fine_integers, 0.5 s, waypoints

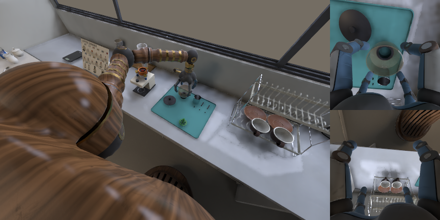R 365 -470 1302, 0 0 -100, 61 79 0, 195, tips 0 -110 179, 109 0 179, 0 109 179, -109 0 179. L 751 296 982, -1 0 -100, 64 77 0, 122, tips 0 71 179, 71 0 179, 0 -71 179, -71 0 179. Base. Camera 95 40 1649, 47 33 -82, 57 -82 0
36512,-46988,130242,-10067,-29734,2,19540,0,-10959,17892,10940,3,17898,-1,10941,17898,-10942,2,17898,75064,29603,98213,-10575,-29506,36,12214,0,7078,17860,7073,-6,17901,-8,-7095,17886,-7092,-8,17870,0,0,0

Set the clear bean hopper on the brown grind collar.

36466,-46989,130246,-10069,-29736,14,19540,0,-10955,17894,10935,2,17900,-1,10935,17900,-10935,2,17900,75062,29547,97393,-10577,-29535,19,11549,0,6679,17860,6673,-6,17901,-8,-6695,17886,-6693,-7,17870,1,4,1
